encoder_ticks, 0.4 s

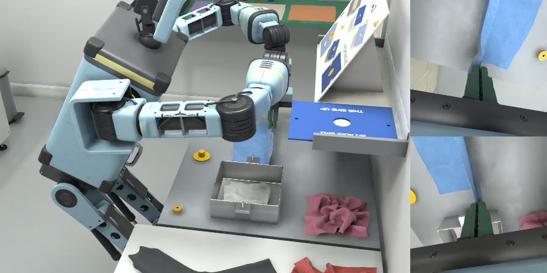R joints 124 9 -88 87 -85 93 -11, 489 20 158, 0 0 -100, 100 -1 0, 2. L joints 131 50 -96 109 98 -90 -31, 485 238 157, -1 0 -100, -100 -1 1, 2. Torso joints 384. Base. Camera 498 -1455 1041, -13 84 -53, 99 13 -2
3459,2149,1049,3042,1083,3110,1926,2,3533,2613,952,3289,3168,1022,1699,2,384,0,0,2048

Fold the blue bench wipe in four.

3454,2148,1044,3031,1077,3106,1916,6,3528,2608,949,3277,3161,1028,1693,5,384,0,0,2048
